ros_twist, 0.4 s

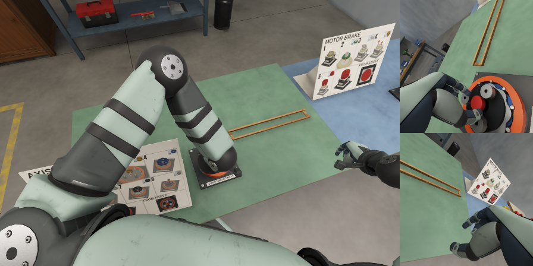R 420 -382 172, 1 0 -100, 98 -18 1, 20, tips 12 16 104, 13 62 105, 5 36 62, -8 34 55. L 389 8 89, -1 0 -100, -100 0 1, 19, tips 13 -17 104, 14 -60 105, 5 -38 52, -9 -36 47. Base. Head 12 60. Camera 119 11 717, 49 10 -87, 21 -98 0

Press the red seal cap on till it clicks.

right_twist: {linear: {x: 0.000, y: 0.000, z: 0.000}, angular: {x: 0.00, y: 0.00, z: 0.00}}
right_gripper: {position: 0.021}
right_thumb: {thumb_x: 0.000, thumb_y: 0.000, thumb_z: 0.000}
right_index: {index_x: 0.000, index_y: 0.000, index_z: 0.000}
right_middle: {middle_x: 0.000, middle_y: 0.000, middle_z: 0.000}
right_ring: {ring_x: 0.000, ring_y: 0.000, ring_z: 0.000}
left_twist: {linear: {x: 0.002, y: 0.000, z: 0.003}, angular: {x: 0.00, y: 0.00, z: 0.00}}
left_gripper: {position: 0.019}
left_thumb: {thumb_x: 0.000, thumb_y: 0.000, thumb_z: 0.000}
left_index: {index_x: 0.000, index_y: 0.000, index_z: 0.000}
left_middle: {middle_x: 0.000, middle_y: 0.004, middle_z: 0.017}
left_ring: {ring_x: 0.001, ring_y: 0.005, ring_z: 0.017}
cmd_vel: {linear: {x: 0.000, y: 0.000}, angular: {z: 0.000}}
head: {pan: 0.00, tilt: 0.00}
